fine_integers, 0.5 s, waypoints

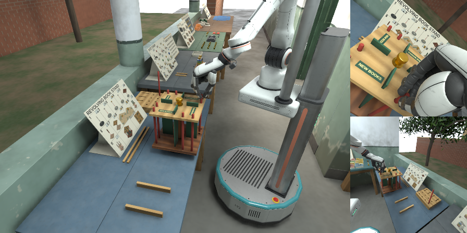R 253 472 310, 5 -1 -100, 90 43 4, 0, tips 21 56 176, 34 75 178, 9 77 178, -15 61 79, -31 60 72. Base. Camera -262 1303 816, 54 -64 -55, -77 -63 -1
25317,47192,30977,16461,26152,273,0,2145,5560,17633,3362,7544,17783,918,7664,17758,-1470,6088,7918,-3128,5956,7180,0,0,0

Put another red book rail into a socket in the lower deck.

25283,47231,29650,16457,26155,284,0,2305,6466,17345,3238,7039,17595,866,7135,17500,-1507,6137,7886,-3035,5901,7252,-8,6,4
